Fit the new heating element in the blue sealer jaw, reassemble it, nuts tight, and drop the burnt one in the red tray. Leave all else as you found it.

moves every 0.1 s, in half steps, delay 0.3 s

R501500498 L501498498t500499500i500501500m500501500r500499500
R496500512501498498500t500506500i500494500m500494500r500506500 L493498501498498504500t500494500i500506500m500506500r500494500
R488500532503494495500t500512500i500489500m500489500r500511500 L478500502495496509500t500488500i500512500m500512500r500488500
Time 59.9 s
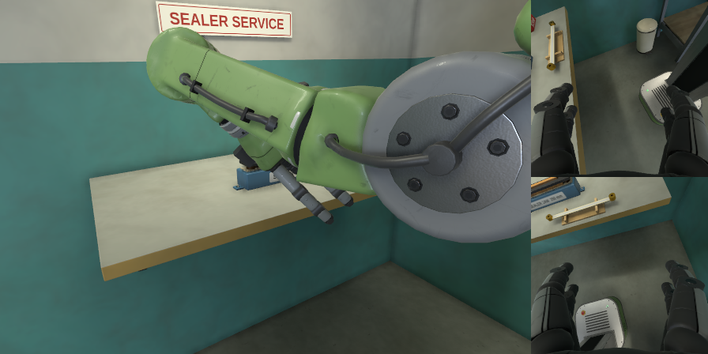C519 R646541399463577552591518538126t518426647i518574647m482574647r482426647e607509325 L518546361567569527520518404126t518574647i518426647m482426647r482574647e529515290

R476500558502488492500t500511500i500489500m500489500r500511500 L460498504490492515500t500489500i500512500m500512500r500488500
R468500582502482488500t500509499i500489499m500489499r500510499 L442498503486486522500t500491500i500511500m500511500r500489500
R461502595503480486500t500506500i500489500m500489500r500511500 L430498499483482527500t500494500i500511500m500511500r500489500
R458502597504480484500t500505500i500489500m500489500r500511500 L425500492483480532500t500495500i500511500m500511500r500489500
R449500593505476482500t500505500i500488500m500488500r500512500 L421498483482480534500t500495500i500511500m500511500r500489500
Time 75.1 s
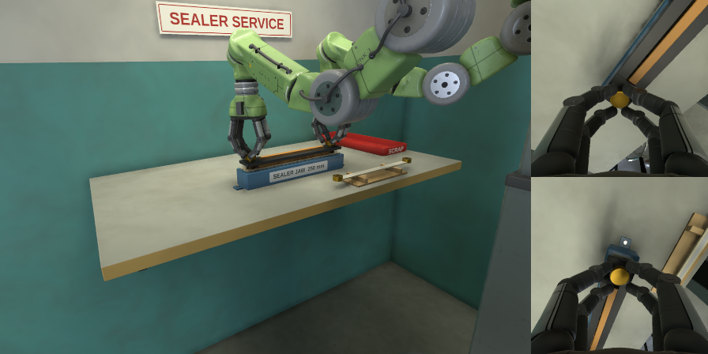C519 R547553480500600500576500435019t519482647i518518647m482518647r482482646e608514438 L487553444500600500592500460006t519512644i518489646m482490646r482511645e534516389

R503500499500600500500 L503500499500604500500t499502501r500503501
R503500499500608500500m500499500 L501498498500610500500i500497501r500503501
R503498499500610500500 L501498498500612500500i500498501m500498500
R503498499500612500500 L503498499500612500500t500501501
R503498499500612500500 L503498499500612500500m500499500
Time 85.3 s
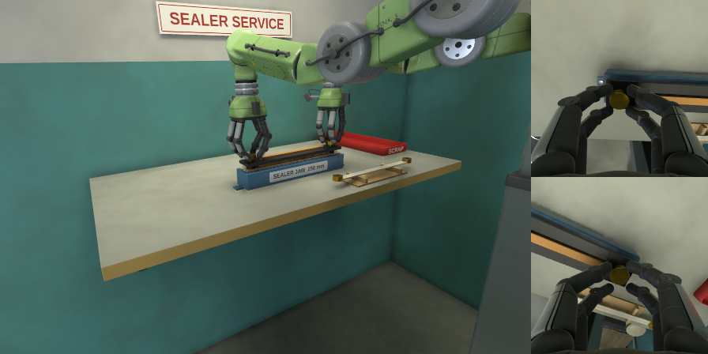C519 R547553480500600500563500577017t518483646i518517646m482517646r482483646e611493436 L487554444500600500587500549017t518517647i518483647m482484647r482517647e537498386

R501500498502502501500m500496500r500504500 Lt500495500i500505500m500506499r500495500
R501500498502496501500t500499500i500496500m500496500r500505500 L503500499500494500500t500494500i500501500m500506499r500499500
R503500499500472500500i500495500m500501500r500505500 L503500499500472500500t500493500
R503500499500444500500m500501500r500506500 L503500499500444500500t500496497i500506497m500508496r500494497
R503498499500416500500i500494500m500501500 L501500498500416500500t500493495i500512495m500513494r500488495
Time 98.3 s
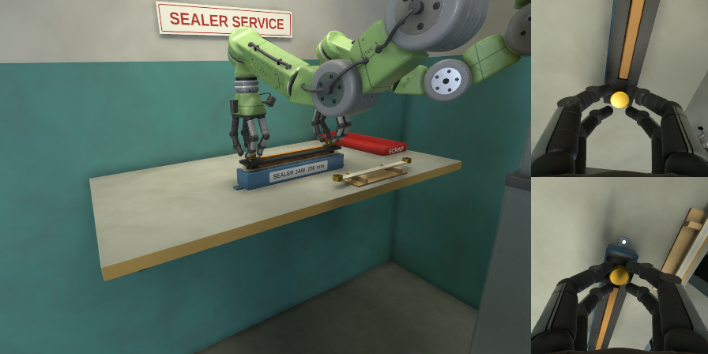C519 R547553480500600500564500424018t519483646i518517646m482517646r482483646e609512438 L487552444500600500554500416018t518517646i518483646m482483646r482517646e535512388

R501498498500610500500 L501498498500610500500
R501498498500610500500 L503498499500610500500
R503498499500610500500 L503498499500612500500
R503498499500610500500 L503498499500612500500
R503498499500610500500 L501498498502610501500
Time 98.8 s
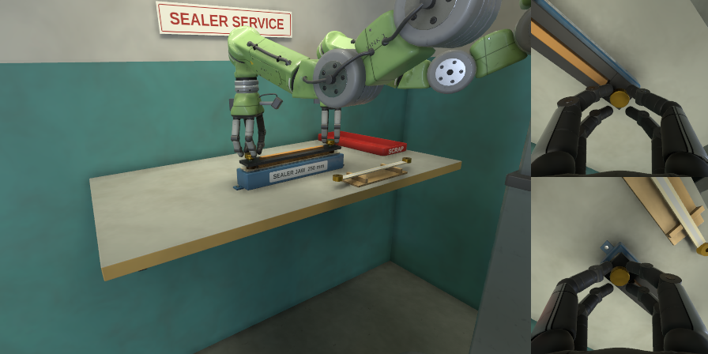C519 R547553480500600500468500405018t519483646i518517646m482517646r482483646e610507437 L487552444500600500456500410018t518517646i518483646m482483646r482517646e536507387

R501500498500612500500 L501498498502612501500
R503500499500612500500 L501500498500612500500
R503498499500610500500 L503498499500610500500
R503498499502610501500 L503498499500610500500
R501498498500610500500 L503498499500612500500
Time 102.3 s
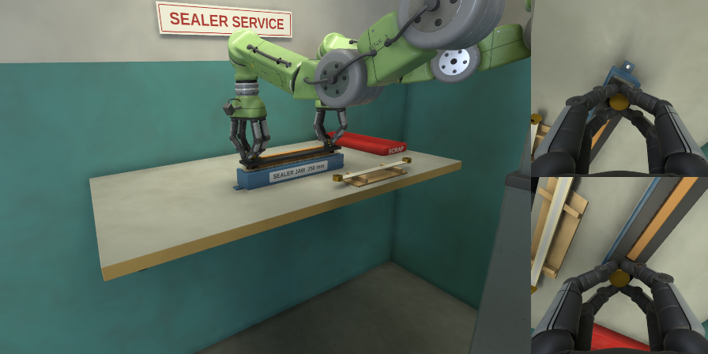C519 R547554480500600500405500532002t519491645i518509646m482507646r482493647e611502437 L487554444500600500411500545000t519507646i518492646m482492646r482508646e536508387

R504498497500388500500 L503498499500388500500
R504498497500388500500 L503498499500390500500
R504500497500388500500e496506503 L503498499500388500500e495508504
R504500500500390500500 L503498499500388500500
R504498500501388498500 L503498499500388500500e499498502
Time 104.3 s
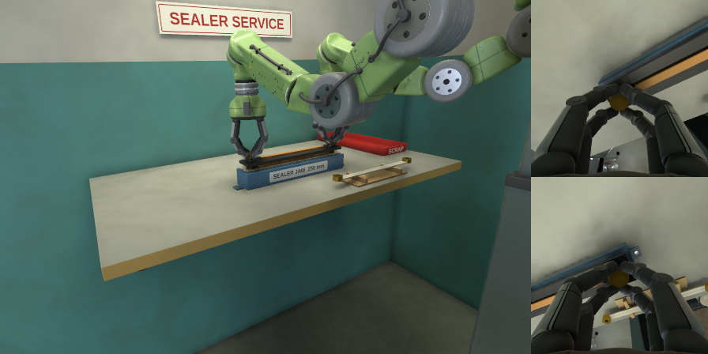C519 R547554480500600499599500515002t519491645i518509646m482506646r482492647e609513438 L487554444500600500600500500000t519507646i518492646m482492646r482509646e534517389

R503476499502500501500m500492496 L503474499t499495498r500492497
R503476499i500492496r500510495 L503474499i500507497
R503480499m500492497r500510496 L501480498r500493497
R503492499t500504499i500492497
hold
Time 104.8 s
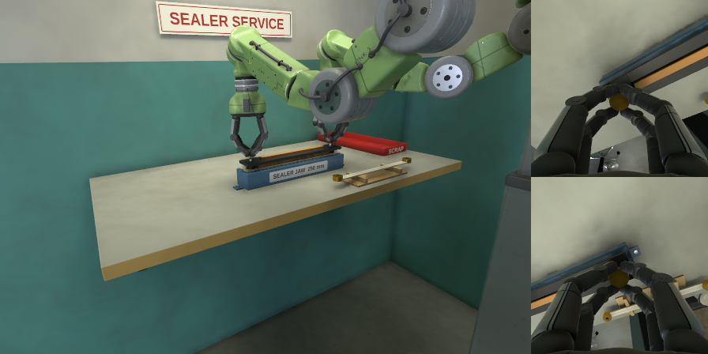C519 R548551480500600500599500514002t519490645i518509646m482507646r482492647e609510438 L487551444501600500600499500000t519507646i518492646m482492646r482509646e534515389

hold
L503498499
R504498500500502500500 L502498501
R519498508500510500500 L495498513500510500500
R536500517500520500500 L484500530500520500500
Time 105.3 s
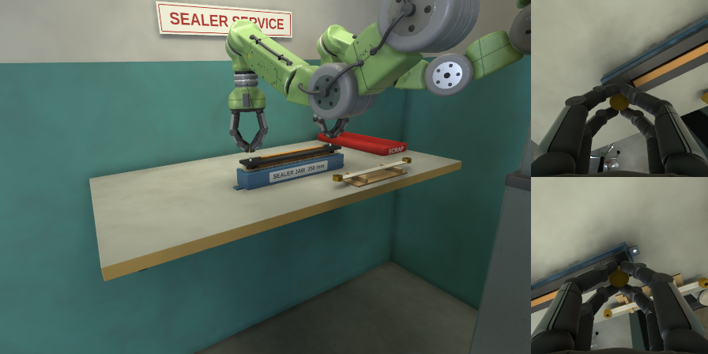C519 R547549480500600500599500514002t519490646i518509646m482507646r482492647e609509438 L487549444501600500600499500000t519507646i518492646m482492646r482509646e534513390

R558502531500532500500 L471500555500534500500
R574504544500544500500 L462502572502544501500
R583510548500550500500 L457510581502548501500
R580522545500548500500 L460522576502548501500
R560550532501534498500 L471550555502536501500
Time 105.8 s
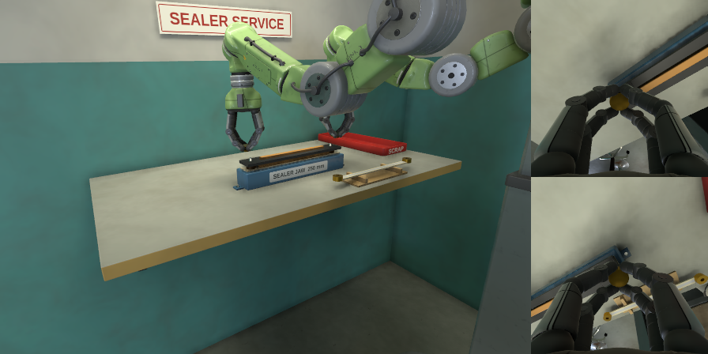C519 R554549483500600500600500500002t519490646i518509646m482507646r482492647e612509438 L483549451501600499599499486000t519507646i518492646m482492646r482509646e529512395

R535576516501518498500e510516498 L485574528504520502500e493508514
R516578504501508498500 L495578509
R505564498e505538496 L500562500e505508496
R502546496 L502544496
R501528498 L504528497
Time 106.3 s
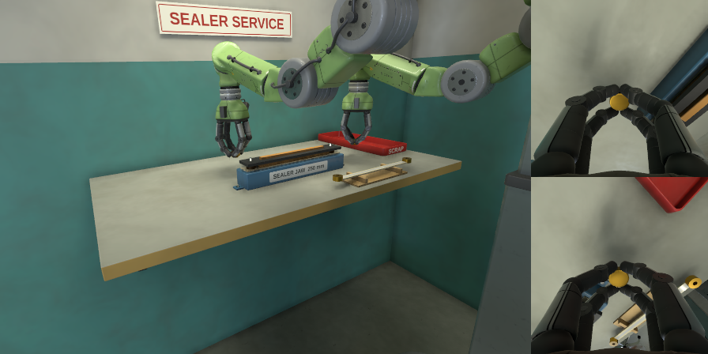C519 R571560494500600499594500466002t519490646i518509646m482507646r482492647e621513437 L474560468501600499588498453000t519507646i518492646m482492646r482509646e521510408

R501520498 L503520499
R501516498 L503516499
R501510498 L502508496
L502502496
hold
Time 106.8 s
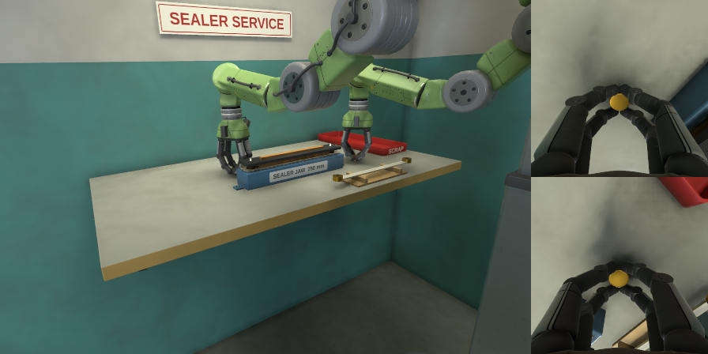C519 R572571494501600500593499464002t519490646i518509646m482507646r482492647e622519436 L474571468500600500588499452000t519507646i518492646m482492646r482509646e521512407

hold
Rt500502499i500496499m500496499r500505498 Lt499497498i500505498m500506497r500494498
Rt500499500i500499500m500499500r500500501 Lt499502499i500499499m500500499r500500499
Ri500501500m500501500r500499500 Lt499509500i500492500m500493500r500507500
Rt500498500i500502500m500502500r500499500 Lt500510501i500490501m500491501r500509501
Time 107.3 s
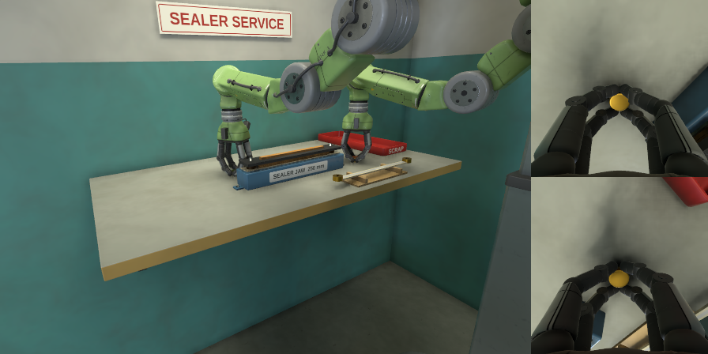C519 R572573494500600500594500465002t519490646i518509646m482507646r482492647e622519436 L474573468500600500588500452000t519507646i518492646m482492646r482509646e522512407

Rt500498500i500502500m500502500r500498499 Lt500510501i500490501m500490500r500510501
Rt500497500i500503500m500503500r500497500 Lt500505500i500494501m500494500r500506501
Rt499491501i500509500m500511500r500490500 Lt500501500i500498500r500502500
Rt499490501i500509500m500513500r500489500 Lm500500501
Rt499494500m500508500r500489499 Lm500501500
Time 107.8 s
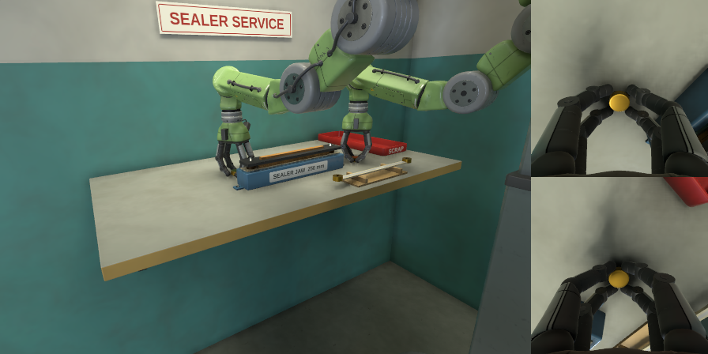C519 R572573494500600500594500465007t520488646i518511647m482509646r482490647e622519436 L474573468500600500588500452020t519519647i518482646m482482646r482518646e522512407

Rt499500500i500502500r500492499
R500492500t500497500i500505500m500504500r500493500 L501488498t500506500i500494500m500494500r500506500
R500480500t500491500i500511500m500510500r500491501 L501470498t500512500i500489500m500488500r500512500
R503466499t500485500i500515500m500515500r500488501 L505448498501502503500t500516500i500484500m500483500r500516500
R503456499501502503500t500483500i500517500m500518500r500485500 L514432496503504504500t500517500i500482500m500482500r500518500
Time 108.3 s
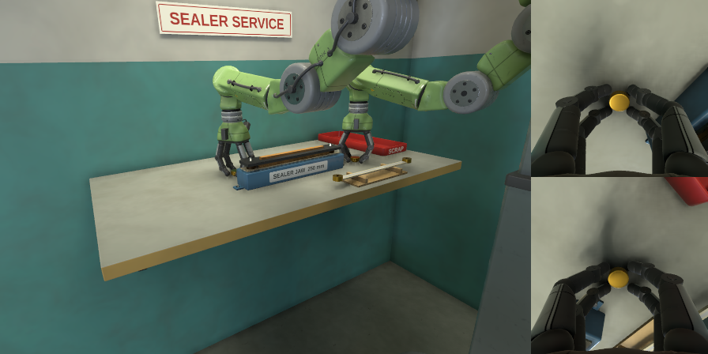C519 R572573494500600500594500465024t518480647i518520647m482519646r482478646e622519436 L474573468500600500588500452022t519519647i518481646m482482646r482519646e522512407

R499450506503508504500t500486500i500515500m500515500r500486500 L524416493507508504500t500512500m500487500
R495450518506518506500m500510500 L539406491509512505500t500507500i500492500m500492500r500508500e522500484
R490454531512530511500 L560418489508520506500
R486458543517540516500 L585448484508528506500
R484460552517548520500 L603474480506536506500
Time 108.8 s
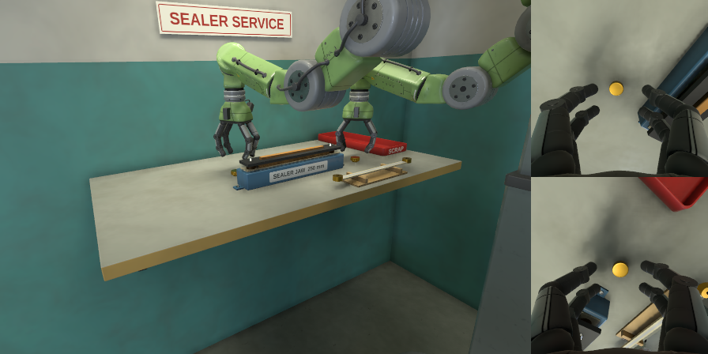C519 R571564495499600501593501462061t518461647i518538647m482538647r482462647e622517436 L476559467498600503586503450061t519539647i518462646m482462647r482538647e524511405

R483458557516552525500 L611490479504540505500
R485462553516548525500 L611500479504538505500
R486468543513540523500 L604508478504536505500
R489474533509530518500 L586510482505530503500
R493482521507520513500 L561512487505522503500
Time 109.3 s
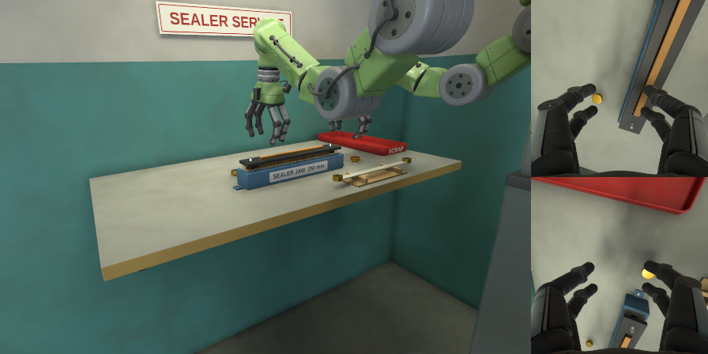C519 R566552509485597519567524429070t518457647i518543647m482543647r482457647e621515439 L501546463493599513567514427067t519542647i518459646m482458647r482542647e537514394

R496490512505512507500 L536510492504512502500
R498496504 L515504497
hold
R501498498500500500500
hold
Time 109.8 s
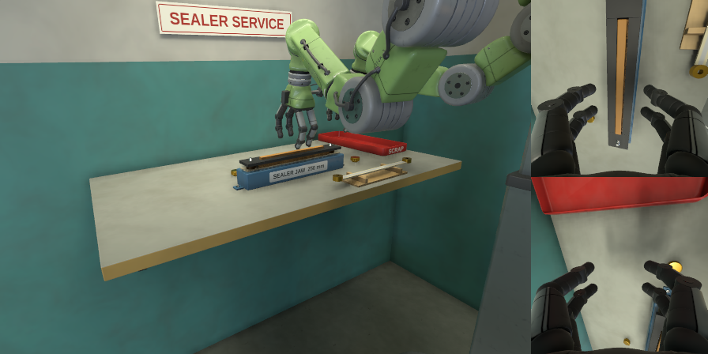C519 R564547516479593528547535419070t518457647i518543647m482543647r482457647e621515440 L518548460493598518550520416067t519542647i518459646m482458647r482542647e546519383

hold
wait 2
L500500496
hold
hold
L501500498
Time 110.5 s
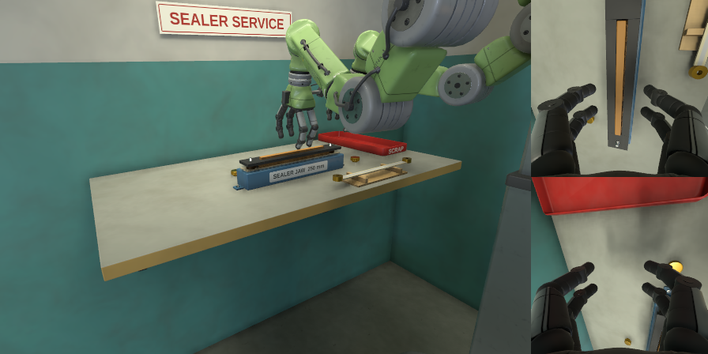C519 R564547516479593529547535419070t518457647i518543647m482543647r482457647e621515440 L518548460493598518550519416067t519542647i518459646m482458647r482542647e546519383

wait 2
Rt500495501i500505501m500505501r500495501
Rt500485502i500515502m500515502r500485502
Rt500478502i500524501m500525501r500476501
Rt500475499i500525499m500525499r500475499
Rt500484498m500517498r500483498
Rt500492498i500508498
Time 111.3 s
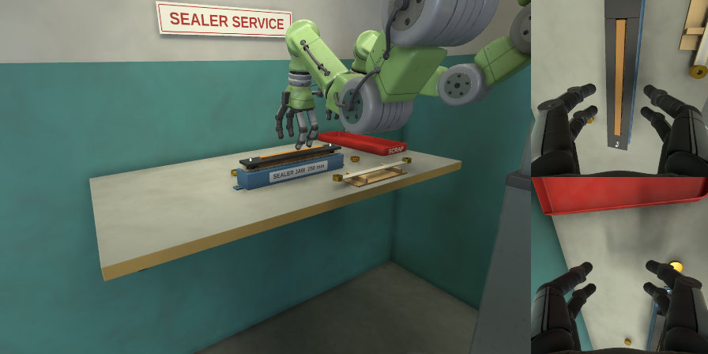C519 R564547516479593529547535419075t518454647i518546647m482545647r482455647e621515440 L518548460493598518550519416067t519542647i518459646m482458647r482542647e546519382

hold
hold
R499500497t500505500i500498500m500498500r500502500 L497514505488502496500
R500500496t500513500i500492500m500492500r500508500 L496528512477502492500
R498500495i500488500m500489500r500511500 L497534514475502491500
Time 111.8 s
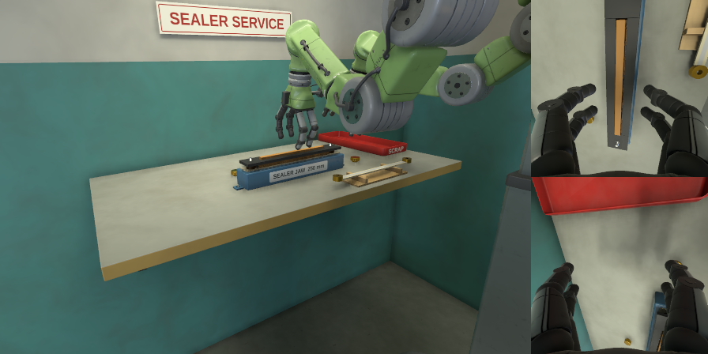C519 R564547516479593529547535419126t518427647i518573647m482573647r482427647e621515440 L518548460493598518550519416067t519542647i518459646m482458647r482542647e546519382

R498498495498500499500t500509499i500489499m500489499r500510499 L499534511480500491500t500497500i500503500m500503500r500497500
R500498491t500506499i500489499m500490499r500510499 L500532504488500496500t500495500i500505500m500505500r500495500
R501498489i500489500m500489500r500510500 L500526500496500498500t500495500i500505500
R501498489t500505500i500488500m500488500r500512500 L502514496t500495500i500505500m500505500r500495500
R501498489498500499500t500505501i500487499m500488500r500512500 Lt500495500i500505500m500505500r500495500
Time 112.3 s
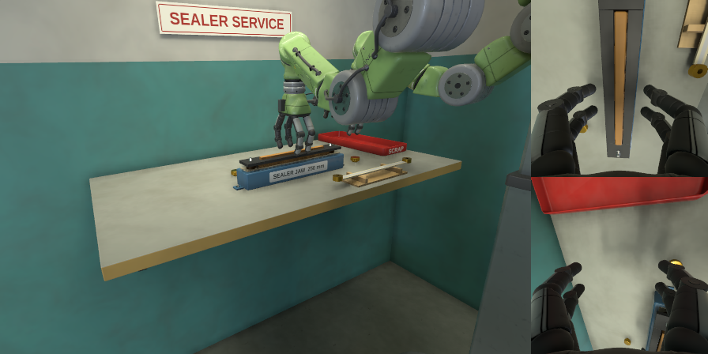C519 R564547515479594528547535419109t518439647i518563647m482564647r482436647e621515440 L517555462498600503550504413067t519542647i518459646m482458647r482542647e543516392

R499500488t500507500i500488494m500488495r500511496 Lt500495500i500505500m500505500r500495500
R499500488497500501500t500508500i500487489m500488490r500512491 Lt500495500i500505500m500505500r500495500
R498498490497500501500t500508499i500487486m500487485r500513485 Lt500495500i500501500m500505500r500495500
R498498487498500499500t500509496i500489490m500489489r500512488 Lt500498500i500501500m500502500r500498500
R498498487498500499500t500509492i500490494m500490493r500511492 Lt500490497i500514497m500514497r500486497
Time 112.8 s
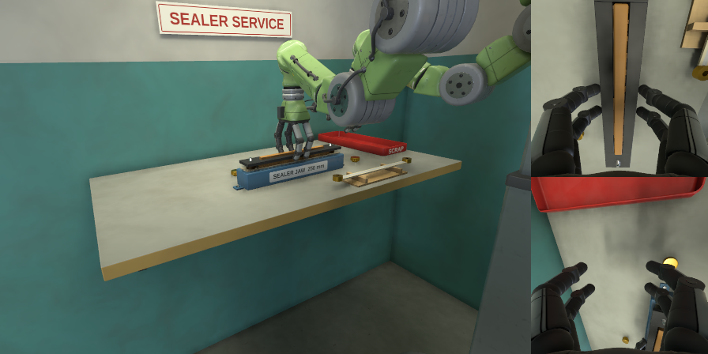C519 R563547513480594527547534418079t518448647i518543645m482544646r482455646e621515439 L517559462500600500550500413051t519533647i518466647m482466647r482534647e543517392

R499498488498500499500t500510488i500491498m500490498r500510497 Lt500481494i500527492m500527492r500474492
R498498490t500511488i500494499m500494499r500506499 Lt500476492i500535488m500535487r500466488
R498500490498500499500t500510492i500496500m500495500r500505500
R500500491t500508496r500503500 L501490498r500468488
R502498492498500499500t500508499m500498500 L501482498
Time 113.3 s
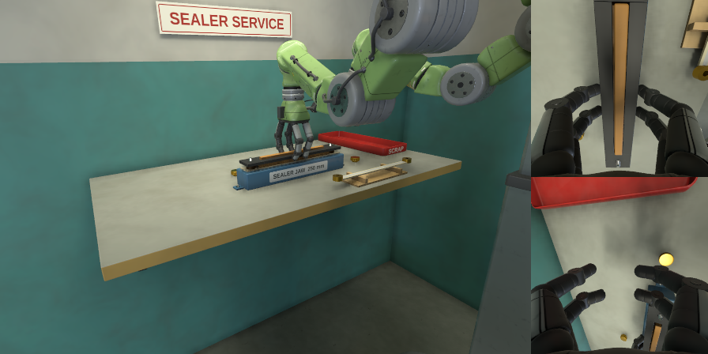C519 R563547510480595525547532418046t518463639i518525631m482526631r482474631e621515438 L517559462500600500550500413046t519530646i518468646m482468647r482531646e543517392

R501498494t500503499i500498499m500498499r500501499 L501476498
R501498494t500506498i500492497m500492497r500508497 L501472498
R501498494t500502500i500499500m500499500r500501500 L501470498
R500498496t500504499i500494498m500494498r500506498 L501470498
Rt500500502i500504502m500504502r500497502 L501482498
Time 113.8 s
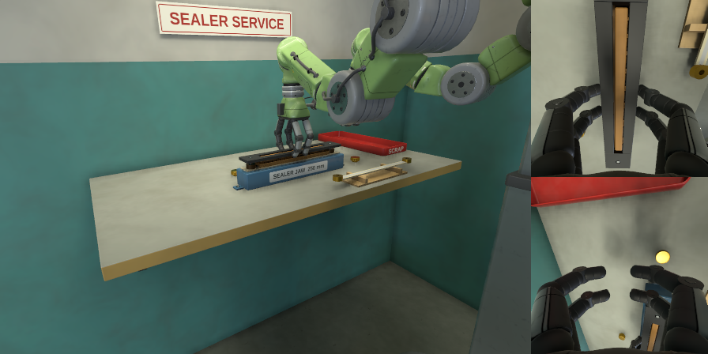C519 R563547509481595524547531417029t518477630i518521631m482521631r482479630e621514438 L517557462500600500550500414045t519530646i518468646m482469646r482530646e542516392

Rt500500501 L501492498
hold
hold
Rr500499500e499502502 L485486485502500501500e498484490
Re499504502 L468472470503500504500e499474477
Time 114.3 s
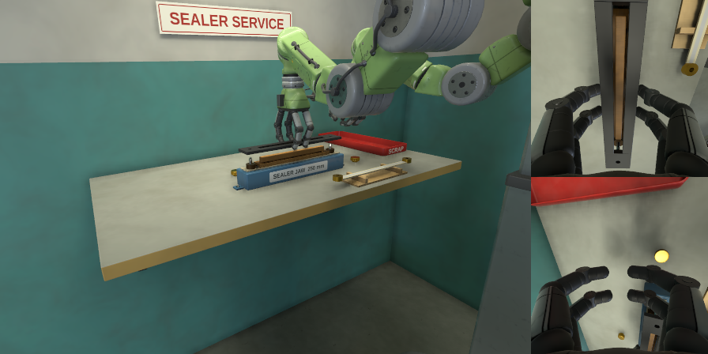C519 R562547508481595524547530417023t518479631i518519630m482519630r482481630e621515437 L517551462500600500550500414045t519530646i518468646m482469646r482530646e542513393

L452462450504496505500
L437460435504494505500
L422468425503488506500
R497498496498500499500 L416480419502480508500
R492500489 L412490415500476509500
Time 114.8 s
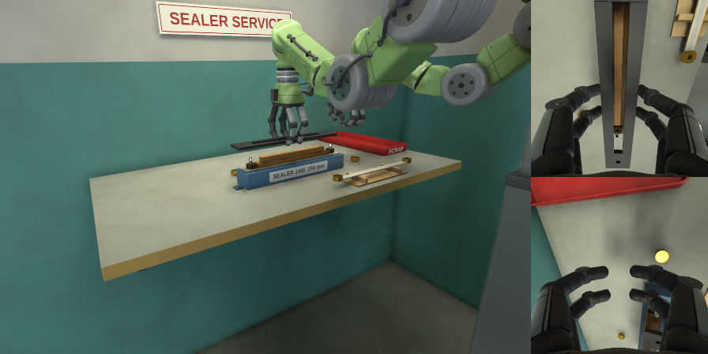C519 R562547508481595524547530417026t518479631i518521631m482521631r482479631e621515438 L513548458499600501550502414045t519530646i518468646m482469646r482530646e542510389

R483500480497500501500 L412496415500474509500
R473502465496498500500 L412498415500474509500
R463500455495500497500 L412496415499474511500
R454500446495500497500 L410494414499474511500
R450500444494500499500 L410494414502474510500
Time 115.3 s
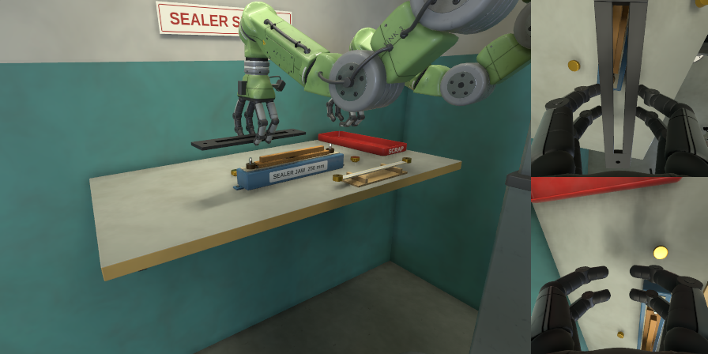C519 R560547506481595523547529417026t518479631i518521631m482521631r482479631e620515437 L489542435492600504565508424045t519530646i518468646m482469646r482530646e541509380

R451502443494498499500 L412496415502474510500
R450502444494498499500 L412496415502474510500
R450502444491500500500 L412494415502474510500
R450500444491500500500 L412494415503474511500
R453500443494500499500 L412494415502474513500
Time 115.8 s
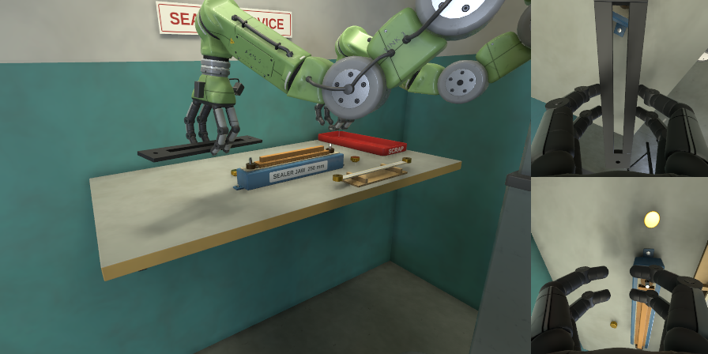C519 R548548492483597518548524416026t518479631i518521631m482521631r482479631e616513436 L464541413483599502580515442045t519530646i518468646m482469646r482530646e536512378

R453500443494500499500 L412494415503474511500
R452500445493498501500 L413494416505474512500
R452502445491498500500 L413494416505474512500
R457502448494500499500 L414494418505476512500
R461500454494500499500 L420492424506478510500
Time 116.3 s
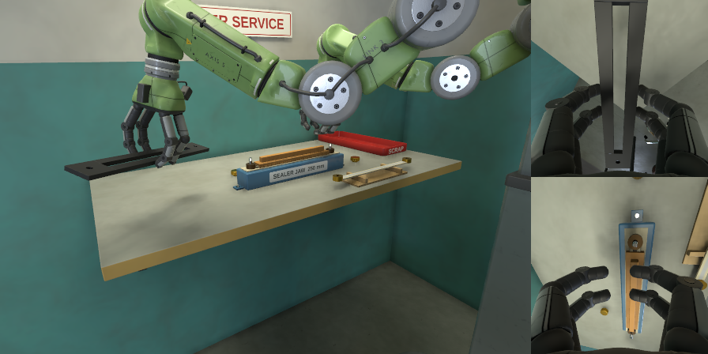C519 R536548479484598512549519415026t518479631i518521631m482521631r482479631e609510434 L443540393476597501589523460045t519530646i518469646m482469646r482530646e524513376

R471500464 L440492439504482509500
R483498477497500501500 L461494459502488508500
R495498488 L481496481
L497494494499498502500
hold
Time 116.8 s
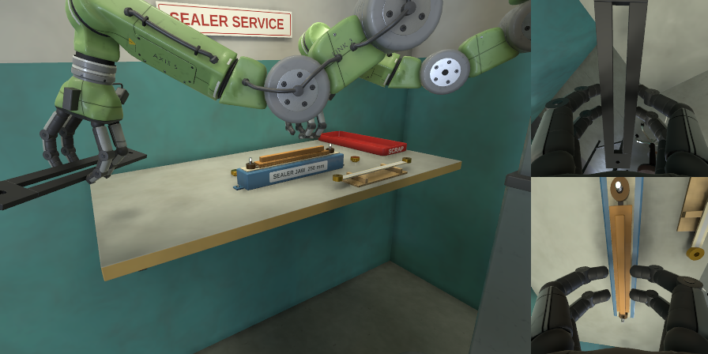C519 R523549464485599506549513414026t518479631i518521631m482521631r482479631e602507433 L418540370468595500593532483045t519530646i518469646m482469646r482530646e510510370

hold
Le512474499
hold
hold
hold
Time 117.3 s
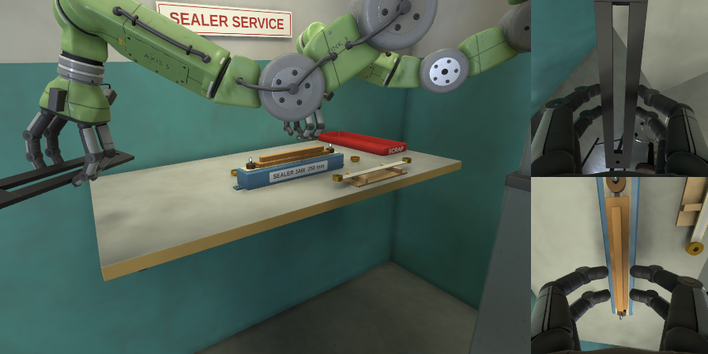C519 R522549463485599506549512414026t518479631i518521631m482521631r482479631e601507433 L416539368466594499593533485045t519530646i518469646m482469646r482530646e509510369

hold
hold
L504494502
R504500500 L505494503
hold
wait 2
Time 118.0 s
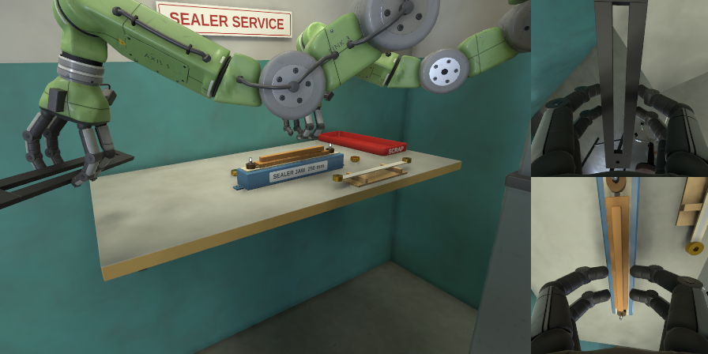C519 R522549463485599506549512414026t518479631i518521631m482521631r482479631e601507433 L416539368466594499593533485045t519530646i518469646m482469646r482530646e509509370

R492516498496500491500
R481536497492498480500
R477544497492498480500
R481544497494500486500t500503500i500497500m500497500r500503500
R492538498498500492500t500505500i500495500m500495500r500505500
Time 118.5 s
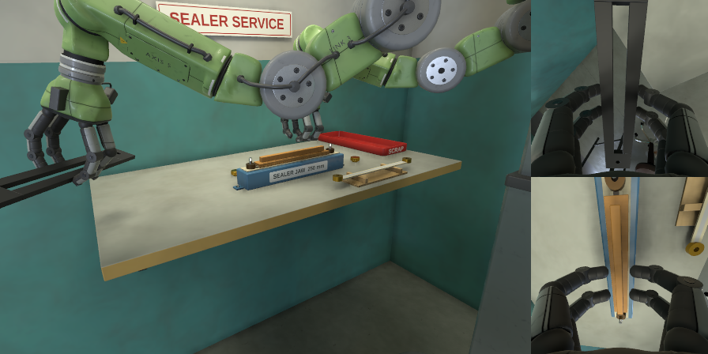C519 R521552463490599504550508414026t518479631i518521631m482521631r482479631e599506433 L416539368466594499593534485045t519530646i518469646m482469646r482530646e509509370

R501530498t500505500i500495500m500495500r500505500
R505516498t500504500i500495500m500495500r500505500
Ri500495500m500495500r500505500
Rt500502500i500495500m500495500r500505500
Rt500503500i500495500m500495500r500501500
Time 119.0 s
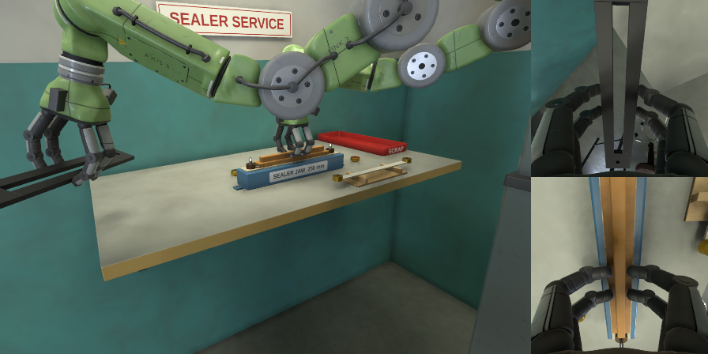C519 R517562462500600500551500414016t518484631i518517631m482517631r482484631e590504436 L416539368466594499593533485045t519530646i518469646m482469646r482530646e509509370

Rt500499499i500499499m500498499r500502499
Rt500502497i500494496m500494496r500507496
Rt500505496i500490494m500490494r500512494
R503498499t500507496i500488493m500488493r500514492
R503486499r500513493
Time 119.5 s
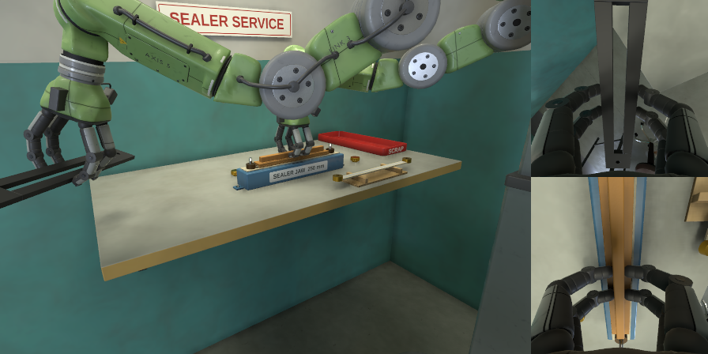C519 R517562462500600500551500414011t518485631i518513631m482513631r482486631e590504436 L416539368466594499593533485045t519530646i518469646m482469646r482530646e509509370

R503476499
R503472499500500500500
R503474499i500489494
R503482499
hold
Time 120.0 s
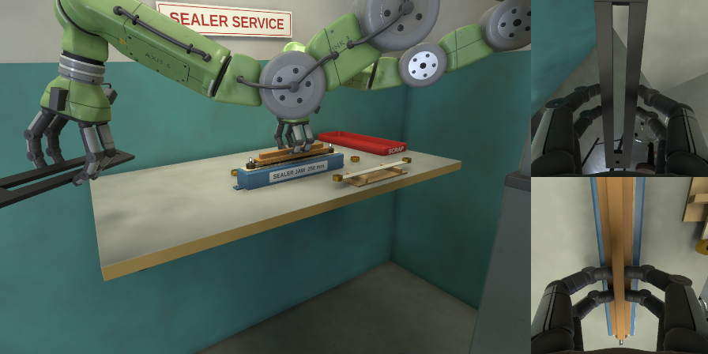C519 R517560462500600500551500414009t518487629i518512630m482512630r482487630e590503436 L416539368466594499593533485045t519530646i518469646m482469646r482530646e509509370

hold
hold
R503478495
R501460485501500503500
R492462451502500508500
R483476416503500511500
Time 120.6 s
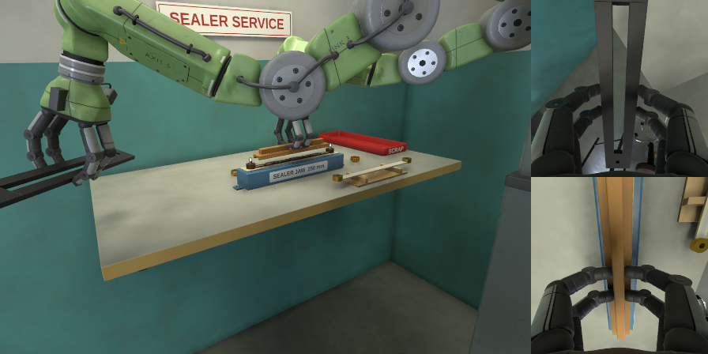C519 R517557462500600500551500414009t518487629i518512630m482512630r482487630e590502436 L416539368466594499593533485045t519530646i518469646m482469646r482530646e509509370

R477488393
R475498385501502503500
R471514388498502499500
R474532396497500496500
R482558423496500495500
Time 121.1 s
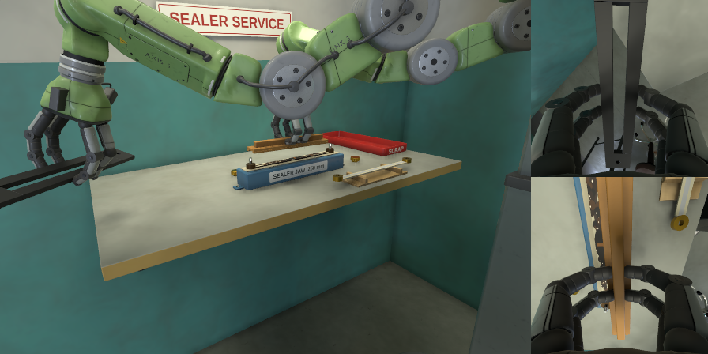C519 R514550447494600502551505414009t518487629i518512630m482512630r482487630e592502429 L416539368466594499593533485045t519530646i518469646m482469646r482530646e509509370

R491578448497500494500
R497570471
R499550486498500499500
R501536494
R504530497
